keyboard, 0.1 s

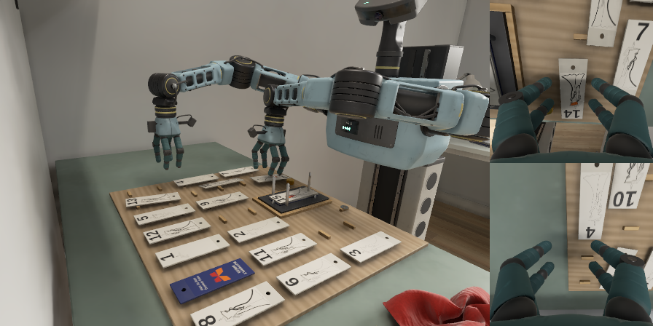R -222 277 849, 0 100 0, 54 0 -84, 55, tips 19 -36 131, 19 36 131, -19 36 131, -19 -36 131. L 82 301 882, -8 99 -6, -58 0 82, 56, tips 19 36 131, 19 -36 131, -19 -36 131, -19 36 131. Base. Camera 357, 1 31 95, 100 -3 0

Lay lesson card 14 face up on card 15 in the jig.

L> a1 f4 x1
